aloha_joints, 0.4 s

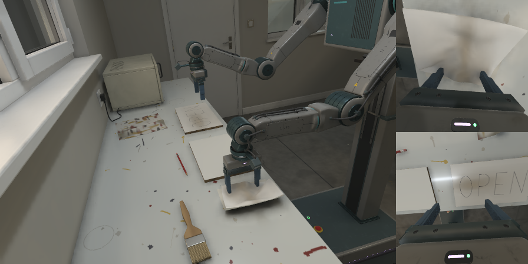R joints 48 0 68 0 -116 0, 724 -240 184, 0 0 -100, 0 -100 0, 110. L joints 41 3 53 2 -94 88, 715 274 13, 0 0 -100, 100 0 0, 89. Torso joints 915. Camera 949 892 565, -15 -88 -45, -97 22 -11
[0.711, 0.054, 0.931, 0.041, -1.642, 1.535, 0.81, 0.838, 0.000, 1.185, -0.001, -2.019, 0.000, 1.00, 0.915]

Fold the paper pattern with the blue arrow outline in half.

[0.710, 0.053, 0.920, 0.038, -1.631, 1.535, 0.77, 0.841, -0.001, 1.179, -0.002, -2.017, 0.000, 1.00, 0.915]
